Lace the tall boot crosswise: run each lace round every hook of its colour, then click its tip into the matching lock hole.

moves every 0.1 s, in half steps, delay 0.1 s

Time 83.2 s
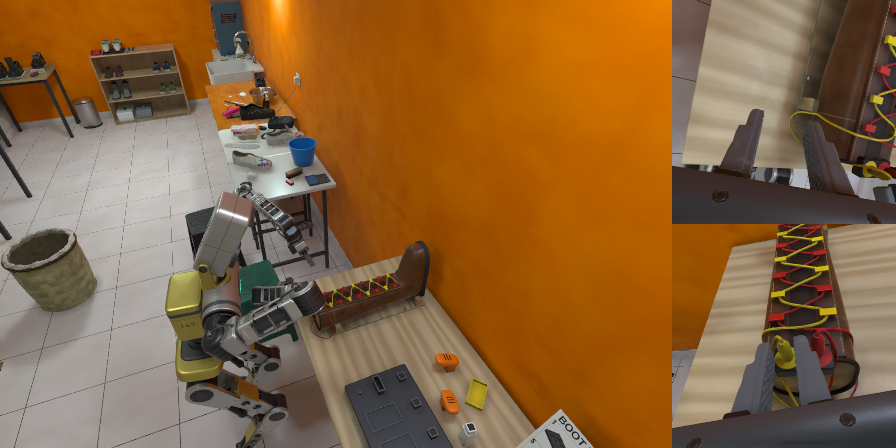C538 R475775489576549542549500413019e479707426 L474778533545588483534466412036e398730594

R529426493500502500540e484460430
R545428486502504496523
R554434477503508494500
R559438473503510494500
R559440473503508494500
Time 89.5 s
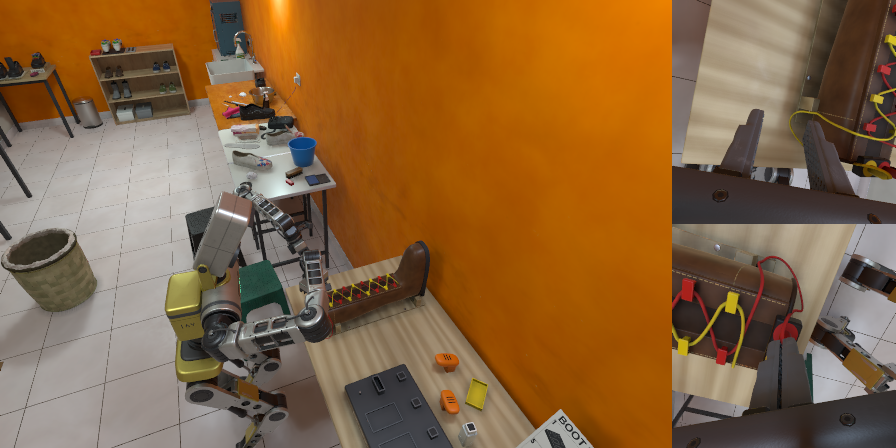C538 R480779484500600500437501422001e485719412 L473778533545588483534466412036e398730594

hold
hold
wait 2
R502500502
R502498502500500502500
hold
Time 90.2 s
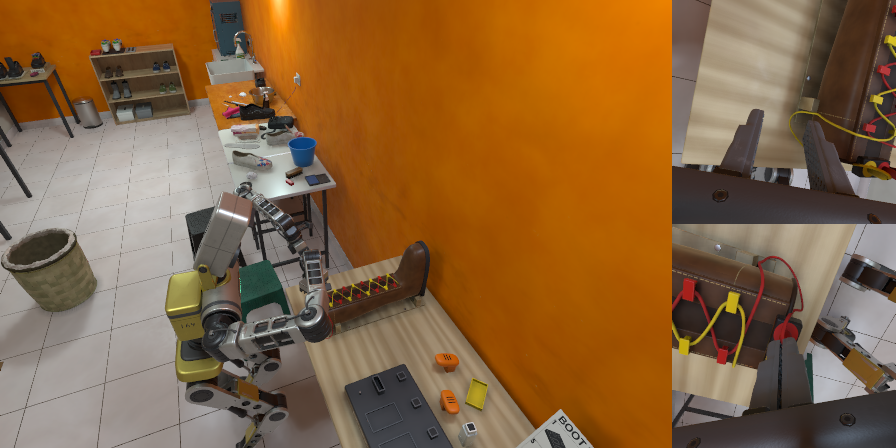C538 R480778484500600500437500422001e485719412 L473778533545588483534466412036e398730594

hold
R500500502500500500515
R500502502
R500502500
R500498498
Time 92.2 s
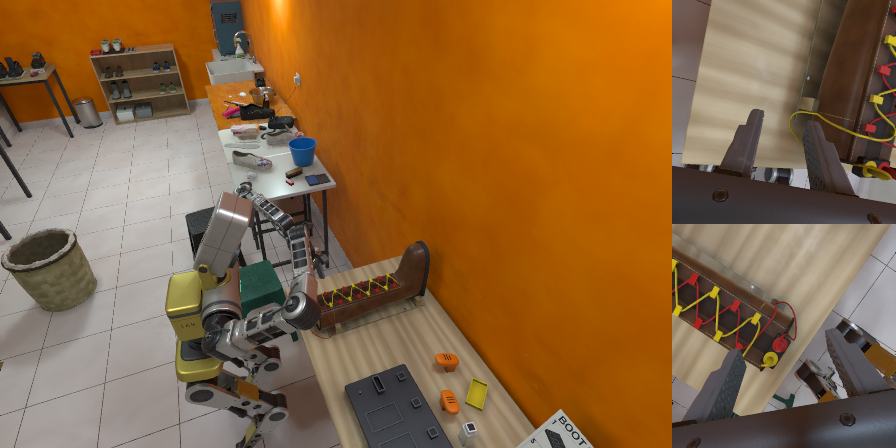C538 R483749476524597490459500409071e477703410 L474778533545588483534466412036e398730594

hold
hold
hold
hold
hold
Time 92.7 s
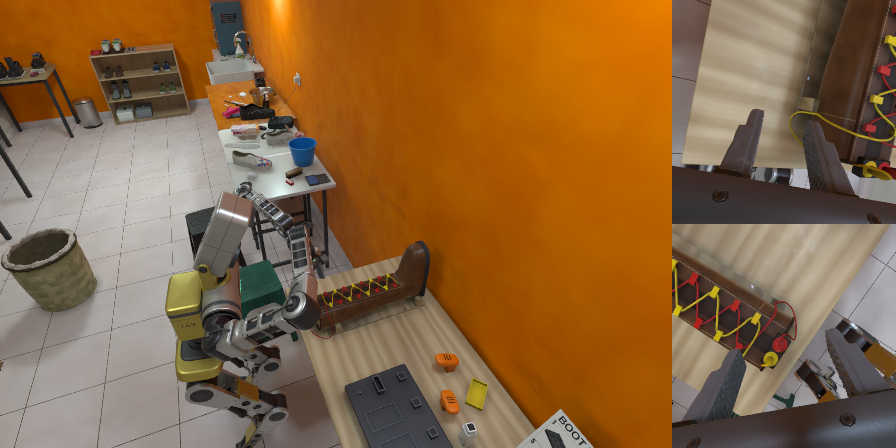C538 R483749476524597490459500409071e477703410 L474778533545588483534466412036e398730594

hold
hold
hold
hold
hold
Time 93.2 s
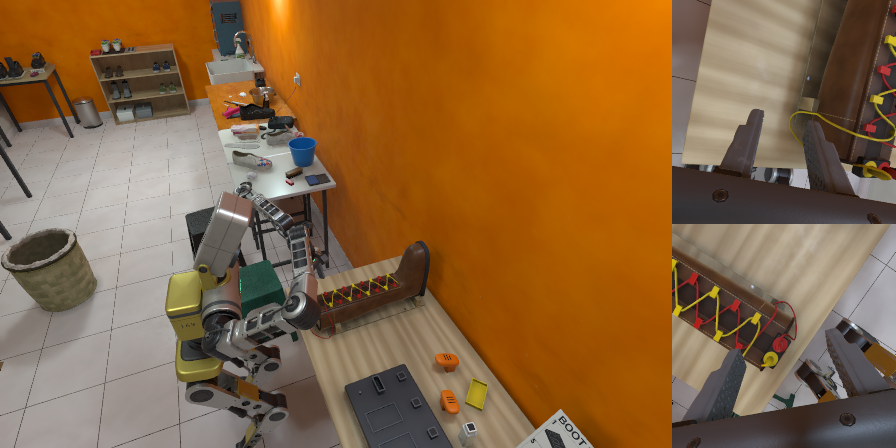C538 R483749476524597490459500409071e477703410 L474778533545588483534466412036e398730594

done
